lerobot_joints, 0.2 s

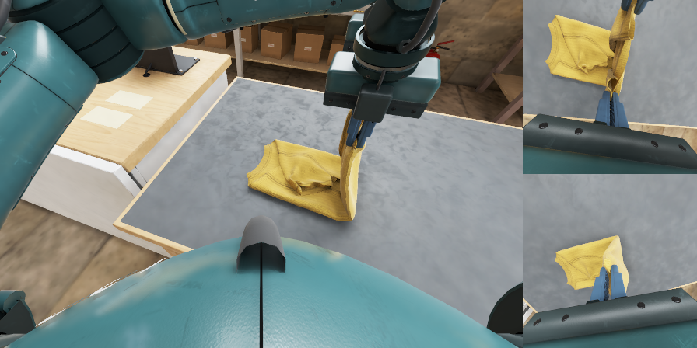R joints 128 33 -124 88 -59 87 67, 484 -202 1055, -6 -6 -100, -39 -92 8, 6. L joints 103 -7 -80 87 -84 92 74, 355 -150 1054, 10 -13 -99, -38 -92 9, 4. Torso joints 361. Base. Head 0 52. Camera 104 0 1282, 62 0 -79, 0 -100 0
{"right_j1.pos": 128.1, "right_j2.pos": 32.8, "right_j3.pos": -123.5, "right_j4.pos": 88.5, "right_j5.pos": -58.5, "right_j6.pos": 86.9, "right_j7.pos": 67.1, "right_grip.pos": 6, "left_j1.pos": 103.0, "left_j2.pos": -6.6, "left_j3.pos": -79.9, "left_j4.pos": 87.4, "left_j5.pos": -83.8, "left_j6.pos": 91.9, "left_j7.pos": 73.5, "left_grip.pos": 3, "t1.pos": 360.9, "forward.pos": 0.0, "left.pos": 0.0, "turn_left.pos": 0.0, "pan.pos": 0.0, "tilt.pos": 51.9}

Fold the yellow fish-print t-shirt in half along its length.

{"right_j1.pos": 127.0, "right_j2.pos": 29.4, "right_j3.pos": -123.6, "right_j4.pos": 85.9, "right_j5.pos": -58.3, "right_j6.pos": 88.2, "right_j7.pos": 67.6, "right_grip.pos": 5, "left_j1.pos": 101.5, "left_j2.pos": -3.4, "left_j3.pos": -79.3, "left_j4.pos": 90.0, "left_j5.pos": -84.1, "left_j6.pos": 90.3, "left_j7.pos": 73.1, "left_grip.pos": 0, "t1.pos": 360.9, "forward.pos": -0.1, "left.pos": -0.1, "turn_left.pos": 0.0, "pan.pos": 0.0, "tilt.pos": 51.9}
